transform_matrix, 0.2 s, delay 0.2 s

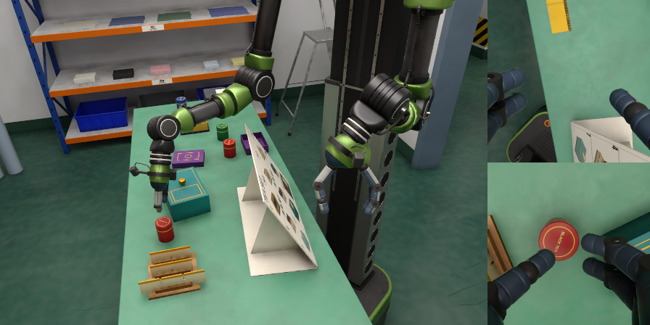R 586 -268 135, 5 -19 -98, -71 -70 10, 22, tips 0 -20 145, 12 19 147, -12 19 147. L 469 276 334, 29 24 -93, 64 -77 -1, 72, tips 0 45 145, 12 -44 147, -12 -44 147. Base. Camera 1066 570 867, -60 -59 -54, -68 73 -5
right matrix: 0.705 -0.708 0.051 0.586 -0.688 -0.699 -0.194 -0.268 0.173 0.102 -0.980 0.135; gripper: 0.022; thumb: 0.000 -0.020 0.145; index: 0.012 0.019 0.147; middle: -0.012 0.019 0.147
left matrix: 0.717 0.635 0.287 0.469 0.587 -0.772 0.244 0.276 0.377 -0.007 -0.926 0.334; gripper: 0.072; thumb: 0.000 0.045 0.145; index: 0.012 -0.044 0.147; middle: -0.012 -0.044 0.147
base: 0.000 0.000 0.000

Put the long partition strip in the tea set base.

right matrix: 0.704 -0.708 0.054 0.585 -0.688 -0.699 -0.192 -0.268 0.174 0.098 -0.980 0.136; thumb: 0.000 -0.021 0.146
left matrix: 0.716 0.635 0.289 0.468 0.586 -0.772 0.246 0.276 0.379 -0.007 -0.925 0.335; thumb: 0.000 0.046 0.146
base: 0.057 0.057 0.104
